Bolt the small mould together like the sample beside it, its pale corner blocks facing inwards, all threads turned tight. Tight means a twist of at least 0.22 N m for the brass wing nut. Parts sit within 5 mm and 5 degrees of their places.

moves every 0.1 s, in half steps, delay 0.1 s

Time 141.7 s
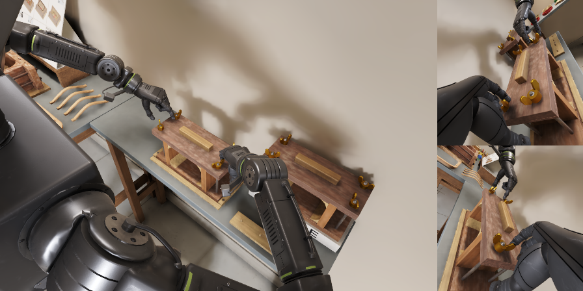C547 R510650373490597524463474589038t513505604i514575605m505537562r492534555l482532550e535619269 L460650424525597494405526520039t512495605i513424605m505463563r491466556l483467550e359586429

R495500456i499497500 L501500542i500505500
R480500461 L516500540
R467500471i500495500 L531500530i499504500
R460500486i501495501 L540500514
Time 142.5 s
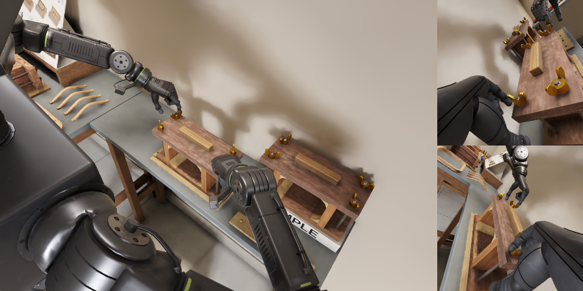C547 R504651366490597524464474590035t513505604i512568606m505537562r492534555l482532550e534617263 L467650431525597494405526520034t513495604i512432605m505463563r491466556l483467550e365587432

R498498542i501504500 L498498453i500494500
R512500537i500506500 L482500457i501495500
R528500529i500507500 L467500467i502497500
R537500517i499507499 L458498479
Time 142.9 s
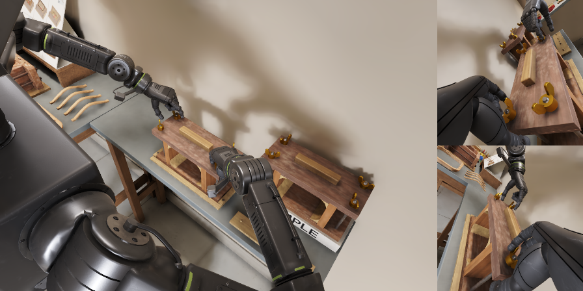C547 R504651373490597524464474590035t513505604i514569606m505537562r492534555l482532550e534621270 L467651425525597494405526519038t513495604i511424605m505463563r491466556l483467550e366585432

R542498502 L456498498i503501501
R539498487i498504499 L459498514i502503501
R532498472 L469500529i502505501
R520500461i498499500 L482500538i500506500
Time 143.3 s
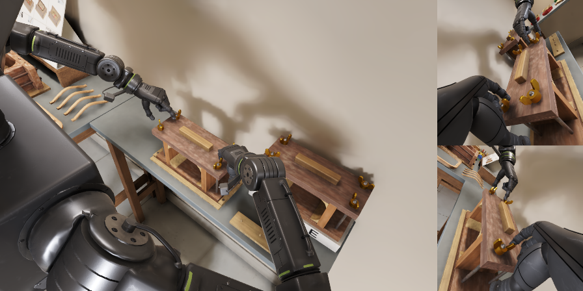C547 R509651374490597524463474589038t513505604i514576605m505537562r492534555l482532550e535620270 L460651424525597494405526520040t513495604i513421605m505463563r491466556l483467550e359586429

R505500456i499497501 L501500542i499507500
R489500457i500495501 L516498540i499507500
R474500464i501494501 L531498530
R465500475i501493501 L540500514
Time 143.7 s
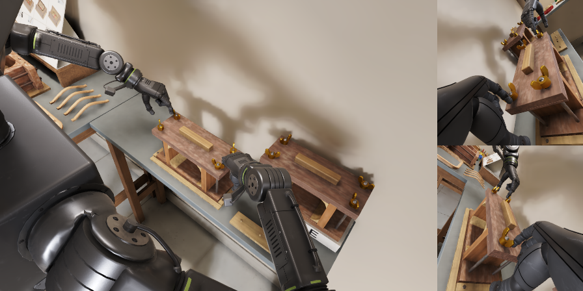C547 R511651367490597524464474590040t513505604i511578605m505537562r492534555l482532550e534616263 L460651432525597494405526520036t513495604i515430605m505463563r491466556l483467550e359588429

R457500489i501493501 L544500498i498499500
R456500505 L540500481i498498500
R461500520i502498500 L529500467i498496500
R473500532e502520525 L515500457i498495500e522480508
